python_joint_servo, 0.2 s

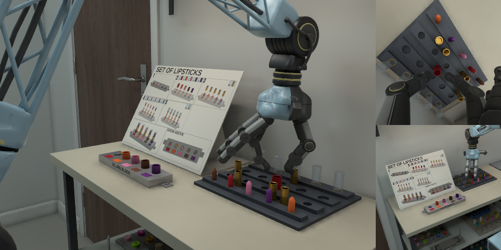R joints 2 20 -8 98 5 65 -146, 678 -84 72, -4 4 -100, -69 72 6, 30, tips 0 -28 176, 30 124 157, 0 25 178, -30 125 157. Torso joints 249. Camera -8 -517 327, 67 71 -21, 73 -69 0
arm.servo_j([0.042, 0.344, -0.134, 1.712, 0.084, 1.136, -2.541])
arm.gripper.move(0.030)
arm.move_thumb(0.000, -0.028, 0.176)
arm.move_index(0.030, 0.124, 0.157)
arm.move_middle(0.000, 0.025, 0.178)
arm.move_ring(-0.030, 0.125, 0.157)
torso.move(0.249)

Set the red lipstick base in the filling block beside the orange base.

arm.servo_j([0.042, 0.356, -0.131, 1.724, 0.085, 1.111, -2.540])
arm.move_thumb(0.000, -0.027, 0.175)
arm.move_middle(0.000, 0.026, 0.178)
